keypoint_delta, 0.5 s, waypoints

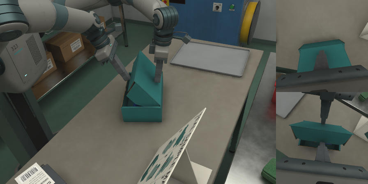R -106 583 807, 40 91 -4, -10 0 -99, 0. L 19 602 803, -15 99 1, -10 0 -99, 0. Base. Camera 1580, -6 64 77, 99 10 0

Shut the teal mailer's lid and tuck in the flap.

R493518501 L460481505498500499498500499 B500500500
